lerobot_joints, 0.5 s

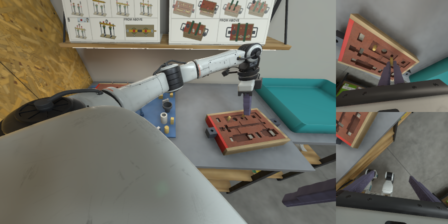R joints 104 41 -84 122 -73 97 -98, 346 -138 167, 0 0 -100, 0 -100 0, 128. L joints 79 22 -61 53 -96 86 133, 645 131 92, 12 -39 -91, 96 29 0, 11. Torso joints 297. Base. Head 52 46. Camera 119 64 468, 43 55 -71, 79 -61 0
{"right_j1.pos": 104.1, "right_j2.pos": 41.3, "right_j3.pos": -84.3, "right_j4.pos": 122.2, "right_j5.pos": -72.9, "right_j6.pos": 96.7, "right_j7.pos": -97.5, "right_grip.pos": 100, "left_j1.pos": 78.5, "left_j2.pos": 22.0, "left_j3.pos": -61.3, "left_j4.pos": 52.6, "left_j5.pos": -96.1, "left_j6.pos": 85.7, "left_j7.pos": 133.5, "left_grip.pos": 8, "t1.pos": 297.5, "forward.pos": 0.0, "left.pos": 0.0, "turn_left.pos": 0.0, "pan.pos": 52.4, "tilt.pos": 45.6}

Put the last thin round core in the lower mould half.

{"right_j1.pos": 104.1, "right_j2.pos": 41.3, "right_j3.pos": -84.3, "right_j4.pos": 122.2, "right_j5.pos": -72.9, "right_j6.pos": 96.7, "right_j7.pos": -97.5, "right_grip.pos": 100, "left_j1.pos": 78.5, "left_j2.pos": 21.7, "left_j3.pos": -61.4, "left_j4.pos": 51.5, "left_j5.pos": -96.1, "left_j6.pos": 85.4, "left_j7.pos": 132.6, "left_grip.pos": 0, "t1.pos": 297.4, "forward.pos": 0.0, "left.pos": 0.0, "turn_left.pos": 0.0, "pan.pos": 52.3, "tilt.pos": 45.6}
